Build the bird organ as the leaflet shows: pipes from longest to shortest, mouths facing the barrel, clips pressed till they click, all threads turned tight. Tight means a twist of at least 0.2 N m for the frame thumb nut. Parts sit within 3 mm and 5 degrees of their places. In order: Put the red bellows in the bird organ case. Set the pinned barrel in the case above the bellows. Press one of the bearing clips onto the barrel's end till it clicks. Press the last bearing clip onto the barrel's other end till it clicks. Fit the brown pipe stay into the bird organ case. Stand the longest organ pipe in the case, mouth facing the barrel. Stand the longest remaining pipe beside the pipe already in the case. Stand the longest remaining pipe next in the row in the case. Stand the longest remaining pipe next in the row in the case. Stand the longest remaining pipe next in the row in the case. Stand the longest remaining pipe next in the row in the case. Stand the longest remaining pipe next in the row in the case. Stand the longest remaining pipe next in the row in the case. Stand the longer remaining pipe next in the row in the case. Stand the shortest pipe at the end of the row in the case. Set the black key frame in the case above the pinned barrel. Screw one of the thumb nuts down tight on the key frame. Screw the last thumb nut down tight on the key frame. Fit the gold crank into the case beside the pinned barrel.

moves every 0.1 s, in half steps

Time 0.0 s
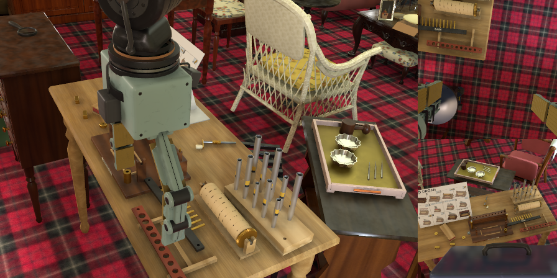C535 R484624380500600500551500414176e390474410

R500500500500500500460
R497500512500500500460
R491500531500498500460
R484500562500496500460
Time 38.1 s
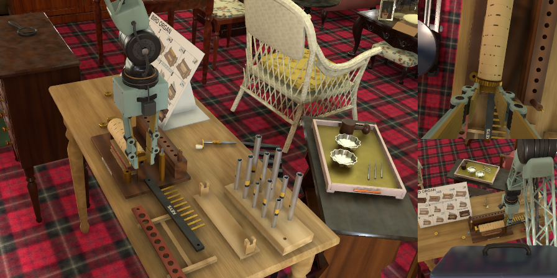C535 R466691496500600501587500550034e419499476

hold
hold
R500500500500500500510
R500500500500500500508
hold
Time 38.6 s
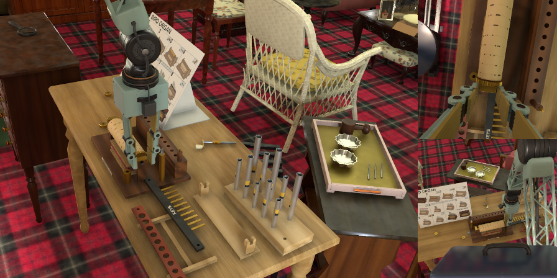C535 R466691496500600501586500550044e420499476

hold
R500498500
R500482500498500499500
R500460500
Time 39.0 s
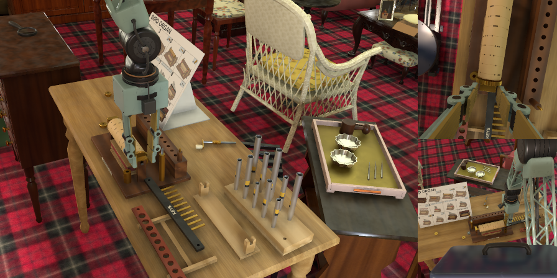C535 R466688496500600500587500550042e419499476

R504434487
R511420468
R520450437
R527502412
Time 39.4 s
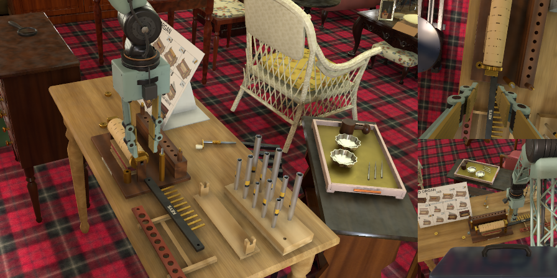C535 R468676488501600500586499550042e411490469

R533546397
R532554395
R530552396
R532554397
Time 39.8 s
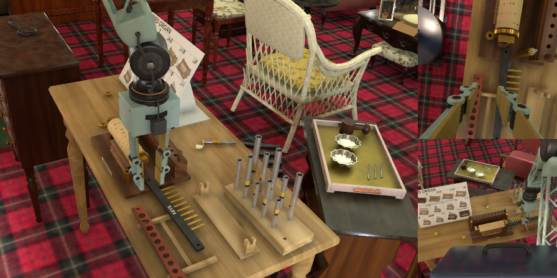C535 R475687466500600501586500550042e422496456

R532556395
R532554395
R530552401
R528546410
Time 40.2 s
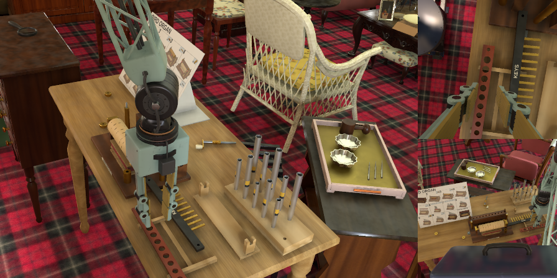C535 R481697446499600502587500550042e433504443

R519536433
R513526454
R507512477
R505506491
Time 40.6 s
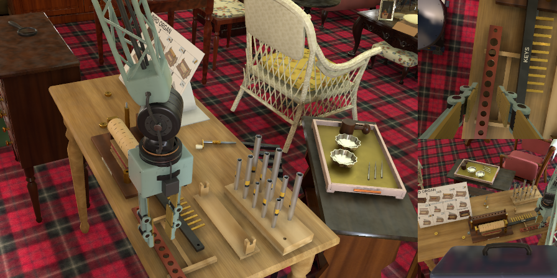C535 R484702437500600501587500550042e437509436

hold
hold
R500508500
R500516500
